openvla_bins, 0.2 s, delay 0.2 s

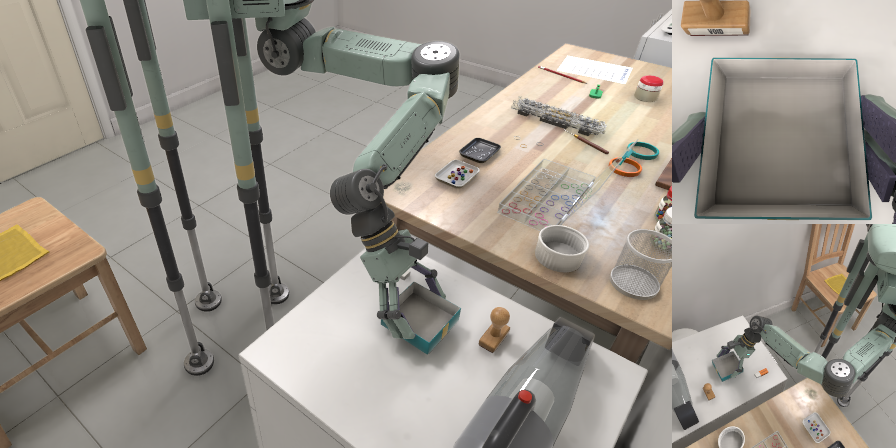R 151 158 905, 47 86 18, -66 49 -57, 100. Camera 738, -1 -77 -64

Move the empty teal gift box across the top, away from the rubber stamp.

127 127 128 128 128 128 210
